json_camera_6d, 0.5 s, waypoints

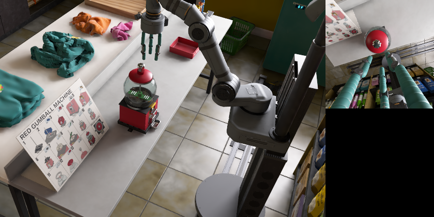R -57 -245 1618, -8 73 68, 0 -68 73, 49. Base. Camera 1362, 8 -73 -68
{"arm": {"position": [-0.057, -0.245, 1.618], "rotation": [-0.997, -0.057, -0.059, -0.005, -0.685, 0.729], "gripper": 0.049}, "base": [0.000, 0.000, 0.000]}

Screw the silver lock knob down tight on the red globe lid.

{"done": true}
